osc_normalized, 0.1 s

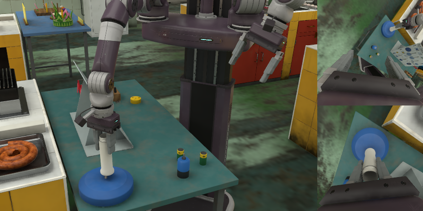R 558 -121 164, -1 0 -100, -7 -100 0, 37. L 401 275 440, 22 -35 -91, -25 -92 29, 94. Base. Camera 1381 435 766, -83 -37 -42, -41 91 1

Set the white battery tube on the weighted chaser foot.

[0.012, -0.005, -0.006, 0.000, 0.000, 0.000, 0.42, 0.000, 0.000, 0.000, 0.000, 0.000, 0.000, -1.00, 0.000, 0.000, 0.000]
